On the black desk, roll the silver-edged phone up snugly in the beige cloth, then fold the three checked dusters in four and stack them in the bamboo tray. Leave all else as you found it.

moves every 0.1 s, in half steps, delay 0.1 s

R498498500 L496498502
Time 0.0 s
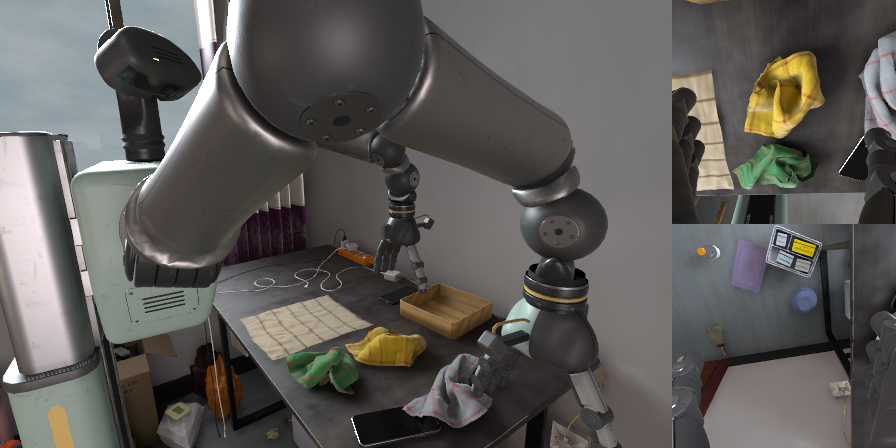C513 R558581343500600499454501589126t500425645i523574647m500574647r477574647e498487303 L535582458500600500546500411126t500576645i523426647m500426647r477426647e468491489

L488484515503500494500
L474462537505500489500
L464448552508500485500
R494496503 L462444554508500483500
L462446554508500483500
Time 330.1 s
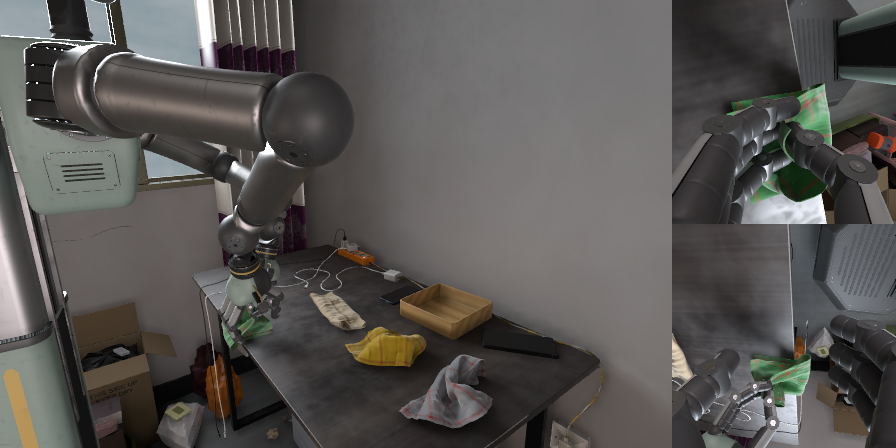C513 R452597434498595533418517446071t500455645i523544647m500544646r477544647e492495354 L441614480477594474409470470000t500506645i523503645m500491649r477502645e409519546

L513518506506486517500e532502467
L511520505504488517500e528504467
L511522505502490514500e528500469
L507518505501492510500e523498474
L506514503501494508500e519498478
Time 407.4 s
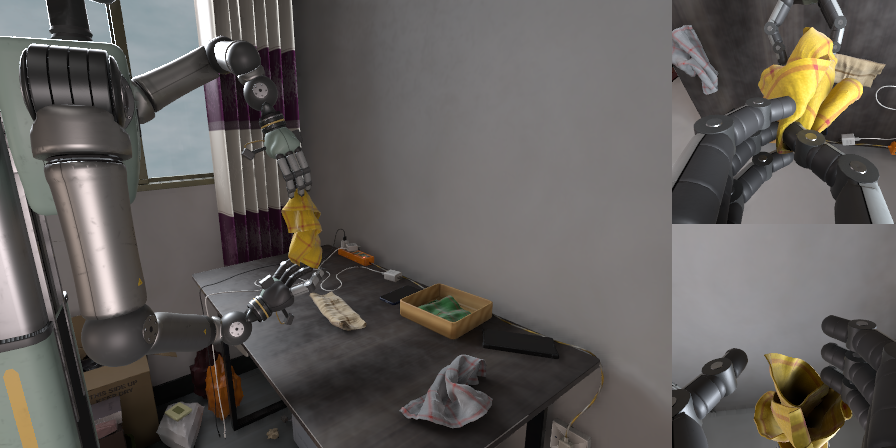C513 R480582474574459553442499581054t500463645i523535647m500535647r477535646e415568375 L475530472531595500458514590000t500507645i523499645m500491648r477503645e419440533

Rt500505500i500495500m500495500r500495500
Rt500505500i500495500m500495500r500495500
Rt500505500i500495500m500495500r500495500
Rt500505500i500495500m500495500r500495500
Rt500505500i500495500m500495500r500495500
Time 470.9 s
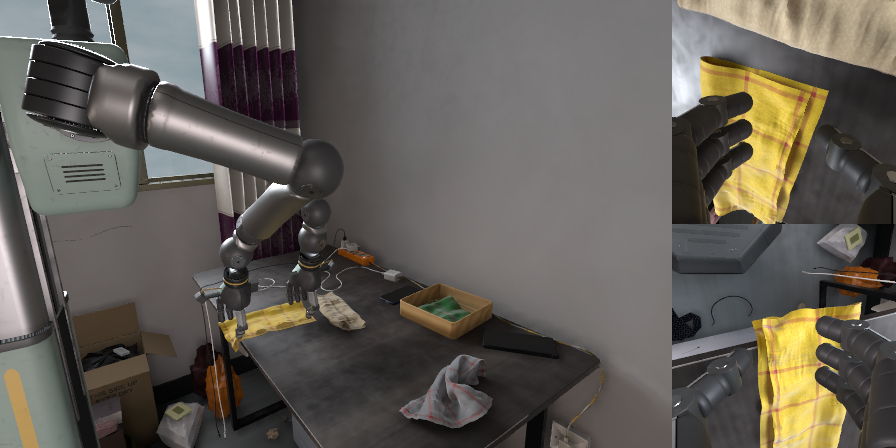C513 R428617472481594529449465578050t500465645i523533647m500533647r477533647e489512406 L471617497481594529552534422050t500535645i523467647m500467646r477467647e439503509

R500468498 L498470498
R500466496 L498464498
R500466498 L498466498
R498478498e506478505 L498476498
Re501488506
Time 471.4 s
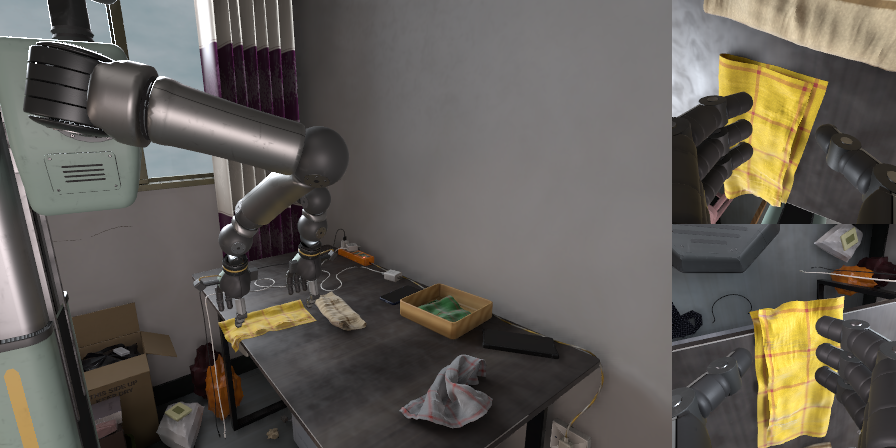C513 R429609471481594530449465578050t500465645i523533647m500533647r477533647e491506405 L471609496481594529552534422050t500535645i523467647m500467646r477467647e439498512

hold
hold
R502494496498496498500 L494496503498496498500t500502500i500498500m500498500r500498500e501492506
R505490493498492496500 L489490505498492496500t500505500i500494500m500495500r500495500e498482516
R507486489499488494500 L485484510497488494500i500495500e495474530
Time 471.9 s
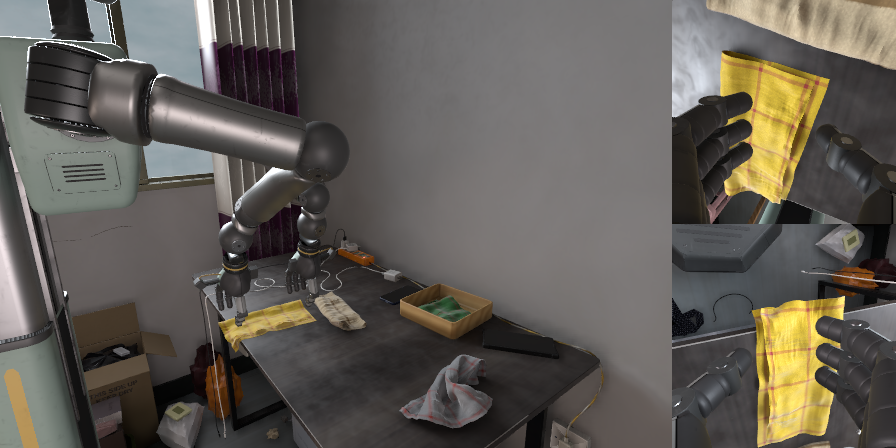C513 R429608470481594528446466577050t500465645i523533647m500533647r477533647e492504406 L470608497482594528555533423052t500536645i523466647m500466646r477466647e439495513

R512484481497486494500 L479482512493486493500
R517480478495480491500 L472478515491480491500
R519476474495476489500 L468476516491476489500
R519474472493474487500 L464474516489474489500
R519474470494472485500 L462474514487472487500
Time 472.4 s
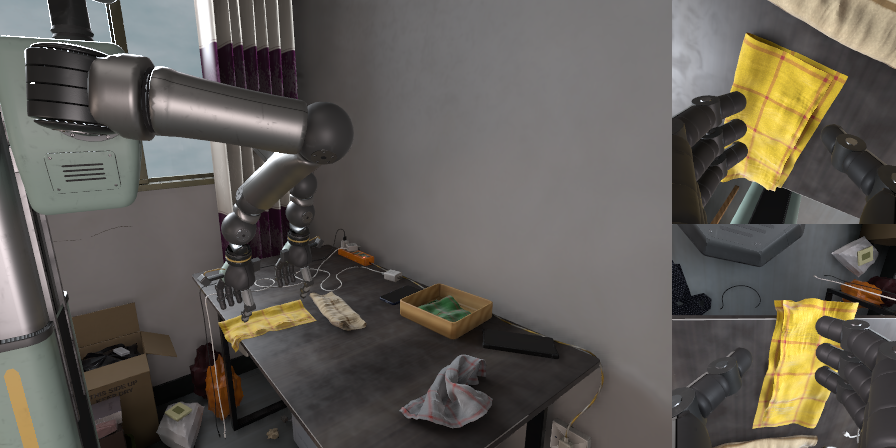C513 R434603464485596521430474566050t500465645i523533647m500533647r477533647e494496406 L463603500486598517571522433059t500539645i523463647m500462646r477463647e432490531

R519476470494472485500 L462476512487470487500
R519478470493472487500 L463478510489470487500
R517482472493472487500 L465482504489472487500
R517486472495472487500t500499500i500502500m500501500r500502500 L466486498487472487500t500502500i500498500m500498500r500498500
R515492472497470488500t500495500i500505500m500505500r500505500 L467490492489470487500t500505500i500495500m500495500r500495500
